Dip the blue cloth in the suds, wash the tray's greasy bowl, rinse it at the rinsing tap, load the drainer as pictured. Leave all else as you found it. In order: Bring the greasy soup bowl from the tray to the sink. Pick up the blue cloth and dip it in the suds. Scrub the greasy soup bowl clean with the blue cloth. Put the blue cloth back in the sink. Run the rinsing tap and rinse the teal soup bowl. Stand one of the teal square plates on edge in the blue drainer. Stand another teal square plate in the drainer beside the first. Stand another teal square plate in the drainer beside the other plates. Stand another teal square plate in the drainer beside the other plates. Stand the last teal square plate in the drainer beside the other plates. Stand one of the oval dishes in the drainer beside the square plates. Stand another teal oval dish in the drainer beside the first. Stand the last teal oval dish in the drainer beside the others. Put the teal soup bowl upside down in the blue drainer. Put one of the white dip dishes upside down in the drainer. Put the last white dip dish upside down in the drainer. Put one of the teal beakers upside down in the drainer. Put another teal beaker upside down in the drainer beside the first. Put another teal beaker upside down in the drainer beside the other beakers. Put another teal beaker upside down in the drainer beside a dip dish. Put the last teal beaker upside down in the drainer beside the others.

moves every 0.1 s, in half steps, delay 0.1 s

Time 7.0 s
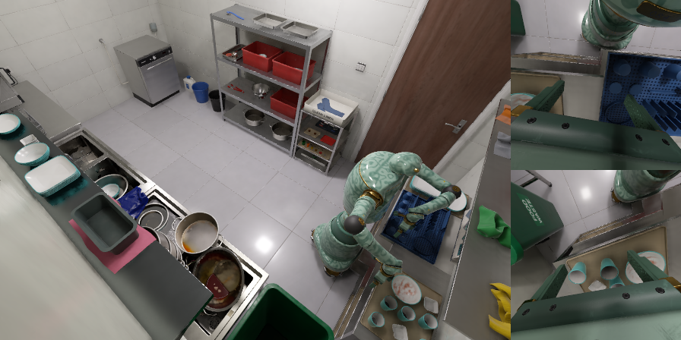C550 R676863356501600500572500569110e624771391 L742875436500600500573500568110e806810468

hold
R502500502
R505508503500504498500e497512495
R513518507501508496500e490530490
R521530509501512494500e485548484
R530540513502518492500e481566482
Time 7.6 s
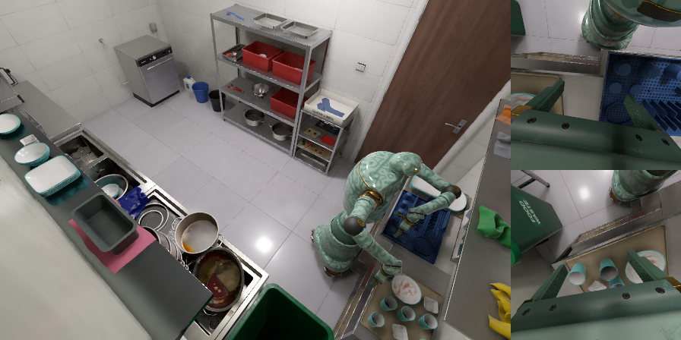C550 R678865357503600500575498566110e622777389 L742875436500600500573500568110e806810468

R537550516503524488500e479588481
R546552516503530486500e481600484 L500498502
R554552516501536484500e486610487
R560552517502540482500e486622499
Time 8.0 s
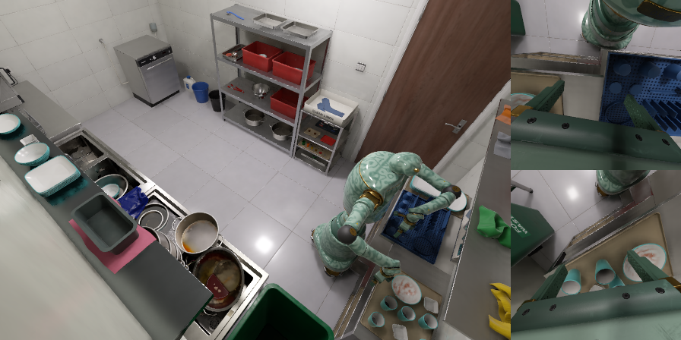C550 R688877360513599501587488547110e618798386 L742875436500600500573500568110e806810468

R562550517503546478500e490626506
R564544516503552476500e497624516
R561536513503554476500e503620525
R553530509503552478500e508610530
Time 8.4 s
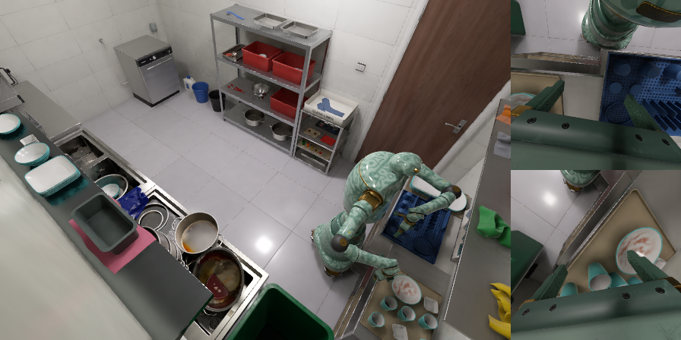C550 R701887363528596496595472513110e617825389 L742875436500600500573500568110e806810468

R544524505504550480500e511598533
R536518504506546483500e513584534
R528514502505540485500e512568531
R520510502504530489500e511550527
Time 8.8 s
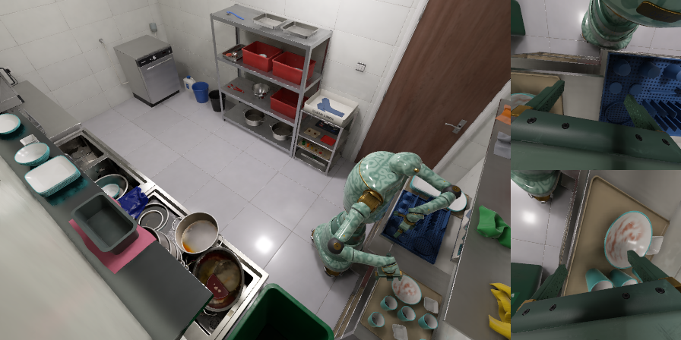C550 R709891364538592489590460479110e620843395 L742875436500600500573500569110e806810468

R512506503502518492500e506530518
R504502501501508496500e502512509
hold
R500498500
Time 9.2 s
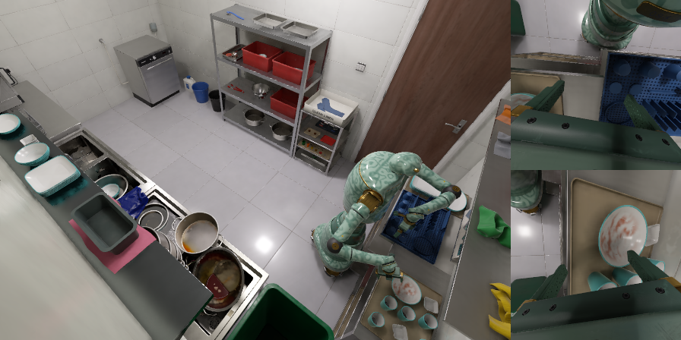C550 R710892364540591487586458471110e621847398 L742875436500600500573500568110e806810468

hold
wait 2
R509512498500500500460
R518526494500500500460
R526544491500500500460
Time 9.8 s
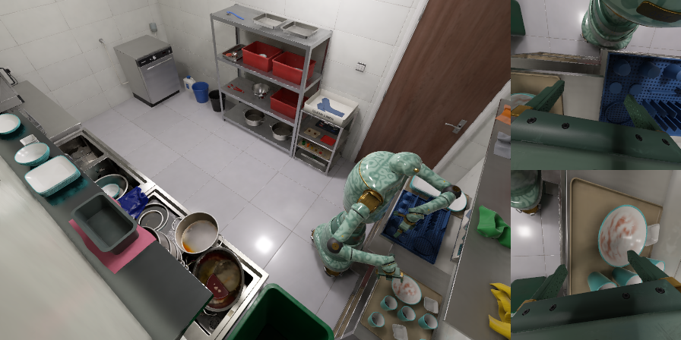C550 R711894364540591487586458471087e623849398 L742875436500600500573500568110e806810468

R533556489498500500460
R531556490
R526548493
R519540496
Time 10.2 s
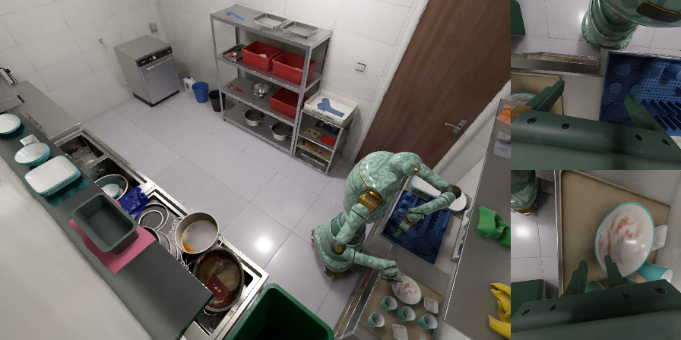C550 R718905361540591487586458471032e631858400 L742875436500600500573500568110e806810468

R515532497
R509522496
R506514499
hold
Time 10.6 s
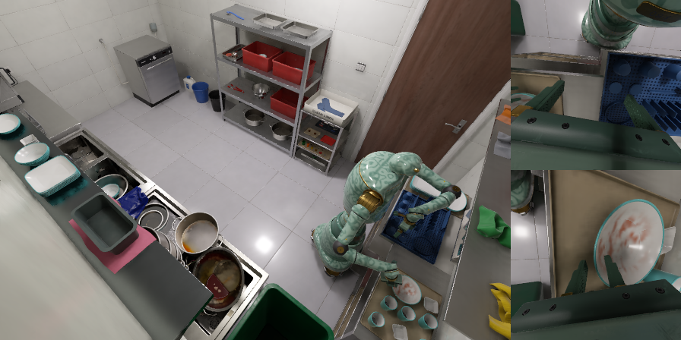C550 R721911360540590486586457471032e634861401 L742875436500600500573500568110e806810468

hold
hold
R500500500500500502468
hold
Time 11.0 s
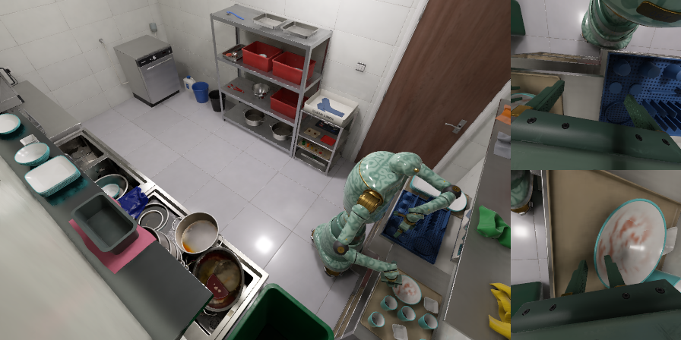C550 R721912360540591486586458472012e634861401 L742875436500600500573500568110e806810468

hold
hold
hold
hold
R498484502
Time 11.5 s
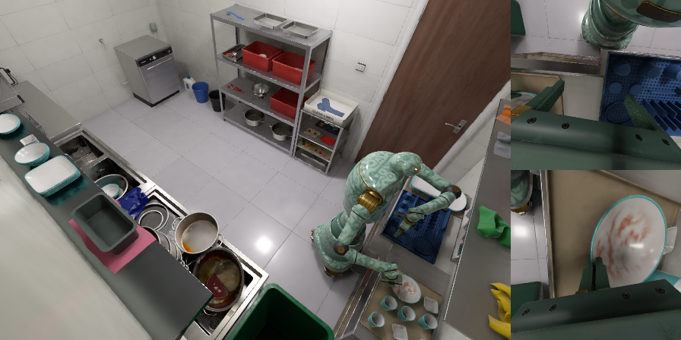C550 R721911360540590486586457471003e634861401 L742875436500600500573500568110e806810468

R498464500
R500432498
R502408498500502498500e490468471
R502396500500500498500e493460466
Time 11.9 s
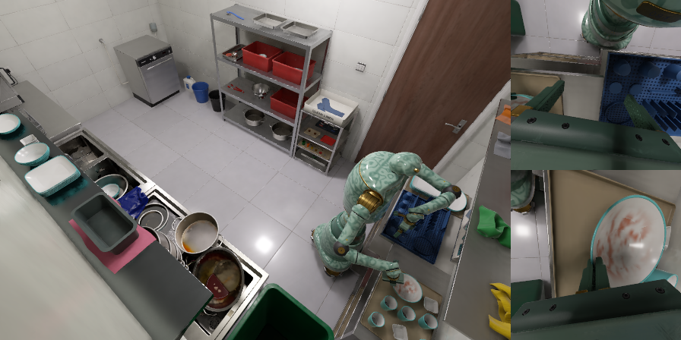C550 R721899360539591486586458471003e633856396 L742875436500600500573500568110e806810468

R504392499500498498500e496452460
R508408500500492498500e502456464
R512430503500488498500e509468469
R514456503500486498500
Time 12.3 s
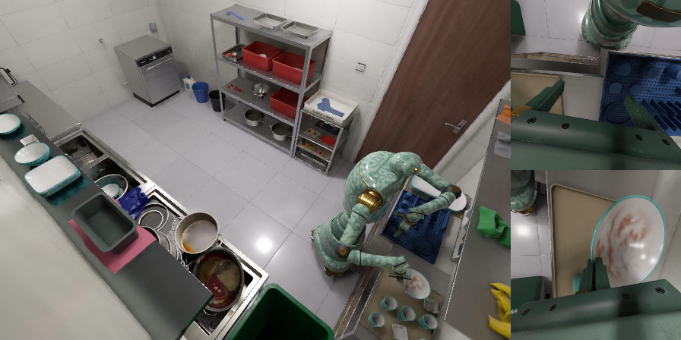C550 R722880360540591488587458476003e633848389 L742875436500600500573500568110e806810468

R512480503500486500500
R508492502
hold
R500498502498500498500
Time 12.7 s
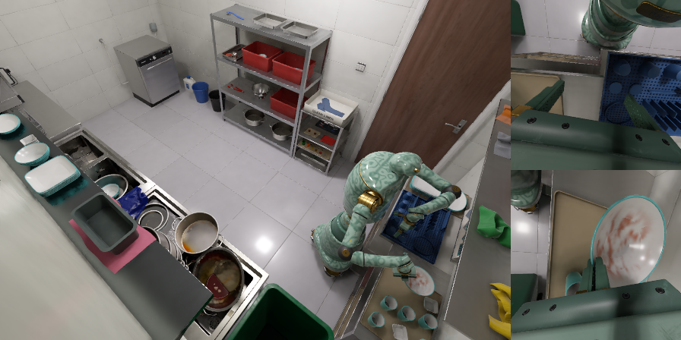C550 R724878361540591491589459481003e635847387 L742875436500600500573500568110e806810468

hold
hold
hold
hold
B499499499
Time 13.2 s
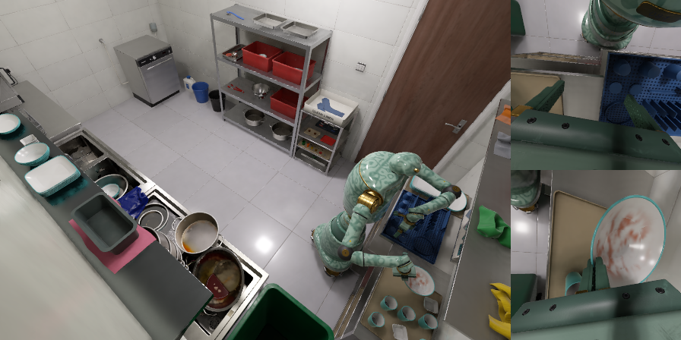C550 R724878361541591491589458481003e634847387 L742875436500600500573500568110e806810468

B497497497
B496495495
B495494494
R500498500 B494493493
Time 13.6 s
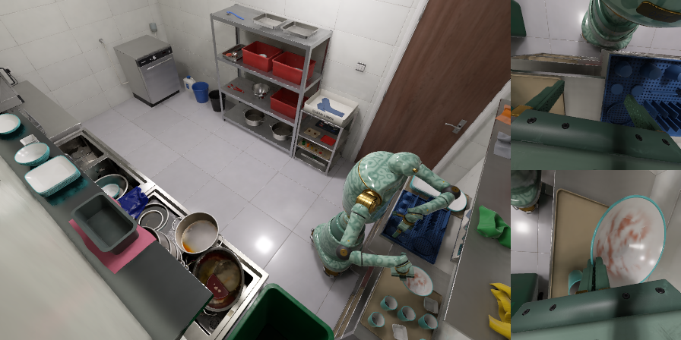C550 R719878360541591490588458480003e630847388 L738875435500600500574500568110e803810466

B493492492
B491490490
B490489488
B489487487
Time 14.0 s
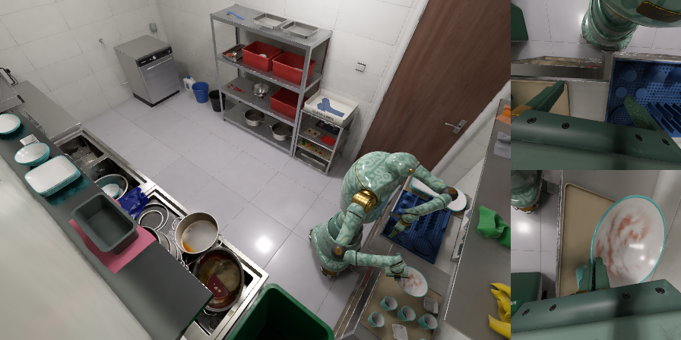C550 R708878360541591489588458477003e622847390 L730875434500600500576500565110e797810463

B487486486
B486485484
B485483483
B484482482
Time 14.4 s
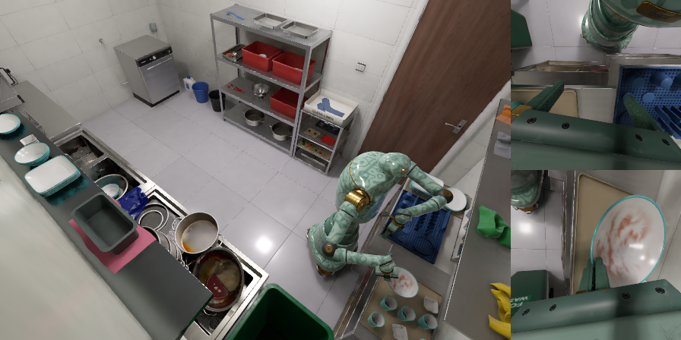C550 R695878360540591487587458473003e608847394 L720875433500600500579500562110e786810459

B483481480
B481479478
B480478478
B479477477
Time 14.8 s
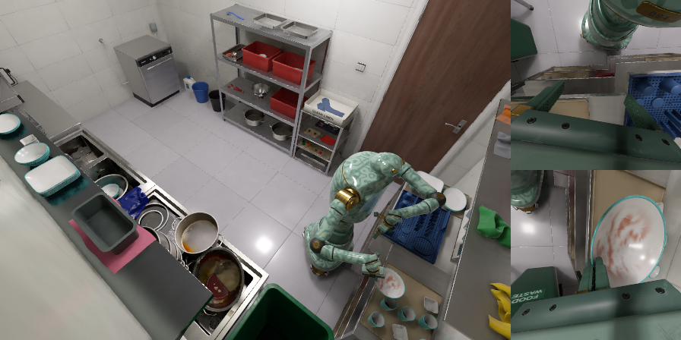C550 R672878360539591484585458467003e590847400 L702875432500600500583500556110e772810454

B478476475
B478475474
B476474473
B475473472
